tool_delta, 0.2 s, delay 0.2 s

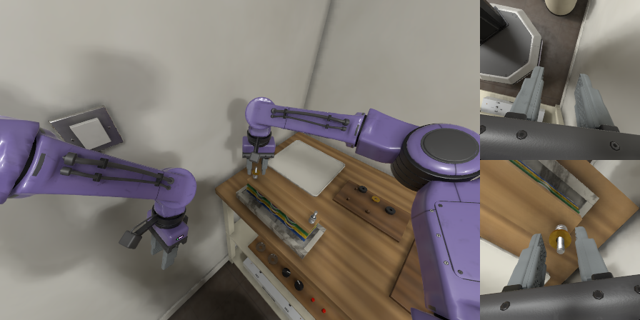R 55 445 431, 1 100 0, -100 1 1, 37. L -193 484 172, -27 91 -30, -74 0 67, 39. Base. Head -3 43. Camera 1446, 0 68 73, 100 0 0

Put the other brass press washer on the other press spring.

R503446454500500502500 L500500500 B500500500
